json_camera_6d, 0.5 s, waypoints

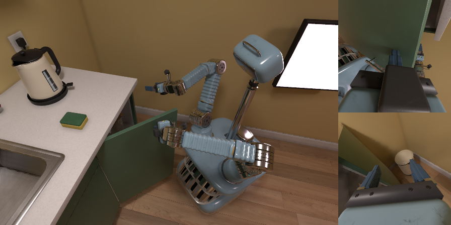R -108 -166 1200, -74 -12 66, 66 -33 68, 80. L -60 76 928, -38 -9 92, -11 -98 -14, 0. Camera 1555, 2 -69 -72
{"right": {"position": [-0.108, -0.166, 1.200], "rotation": [-0.140, -0.935, -0.327, 0.656, -0.335, 0.676], "gripper": 0.080}, "left": {"position": [-0.060, 0.076, 0.928], "rotation": [-0.916, 0.160, -0.368, -0.114, -0.983, -0.144], "gripper": 0.000}}

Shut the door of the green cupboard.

{"right": {"position": [-0.108, -0.166, 1.200], "rotation": [-0.140, -0.935, -0.327, 0.656, -0.335, 0.676], "gripper": 0.080}, "left": {"position": [-0.142, 0.006, 0.993], "rotation": [-0.867, 0.125, -0.483, 0.008, -0.965, -0.262], "gripper": 0.000}}
